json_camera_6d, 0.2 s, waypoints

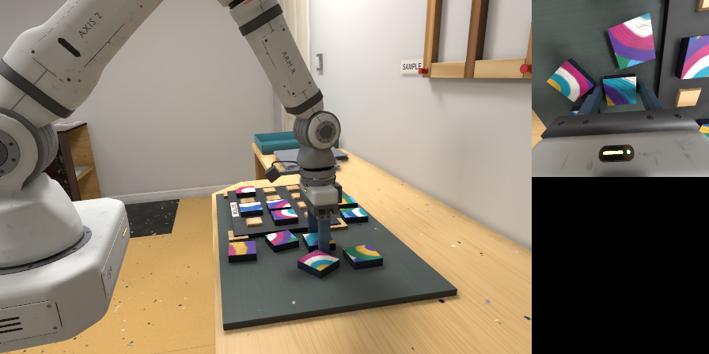R 107 125 715, 6 96 29, -14 -28 95, 66. Base. Camera 1156, -6 -96 -28
{"arm": {"position": [0.107, 0.125, 0.715], "rotation": [-0.989, 0.096, -0.116, -0.139, -0.275, 0.951], "gripper": 0.066}, "base": [0.000, 0.000, 0.000]}

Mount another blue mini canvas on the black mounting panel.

{"arm": {"position": [0.107, 0.125, 0.715], "rotation": [-0.989, 0.096, -0.116, -0.139, -0.275, 0.951], "gripper": 0.045}, "base": [0.000, 0.000, 0.000]}
